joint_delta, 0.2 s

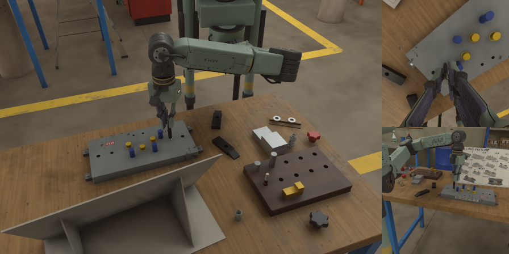R joints -25 106 71 108 69 102 -66, 593 -234 111, 0 0 -100, -39 -92 0, 10. Torso joints 559. Base. Camera 1359 -197 731, -76 3 -65, 6 100 -2

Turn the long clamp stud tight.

R502500499503498499800490 B500500500
